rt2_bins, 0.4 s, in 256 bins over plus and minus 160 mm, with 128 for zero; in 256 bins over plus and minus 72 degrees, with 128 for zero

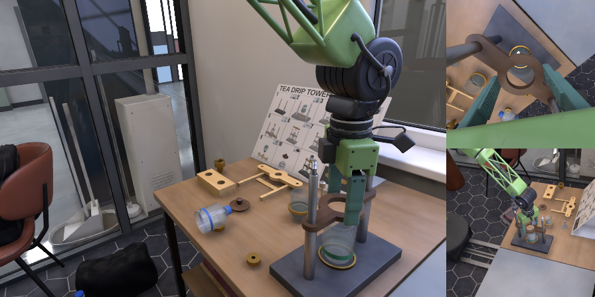R 1023 -203 145, 0 1 -100, -59 -81 -1, 78. Base. Camera 625 -455 445, 49 79 -37, 83 -55 -8

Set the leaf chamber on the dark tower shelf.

0 128 128 128 128 128 128 33 128 128 128
